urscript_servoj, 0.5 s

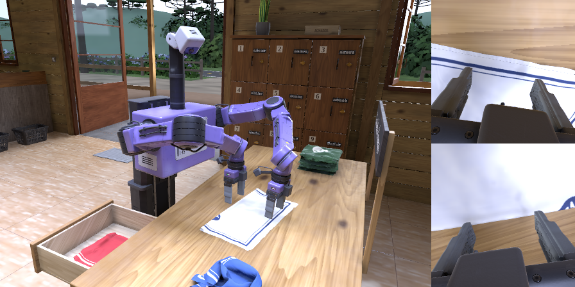R joints 109 9 69 116 -59 -80 124, 321 43 858, 2 0 -100, 1 -100 0, 84. L joints 108 17 60 88 -42 -83 85, 498 43 857, -9 0 -100, 1 -100 0, 83. Torso joints 695. Base. Camera 910 -903 1414, -56 77 -29, 80 60 2
servoj([1.8951, 0.1625, 1.2113, 2.0227, -1.0212, -1.3879, 2.1616]) # right
rq_move(28) # right
servoj([1.8823, 0.2964, 1.0502, 1.5303, -0.7348, -1.4419, 1.4801]) # left
rq_move(31) # left
set_torso([0.695])
set_base([0.000, 0.000, 0.0000])

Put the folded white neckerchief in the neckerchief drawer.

servoj([1.8324, 0.1468, 1.1684, 2.0078, -1.1114, -1.3526, 2.1699]) # right
servoj([1.8073, 0.2616, 1.0381, 1.4442, -0.7186, -1.4450, 1.4315]) # left
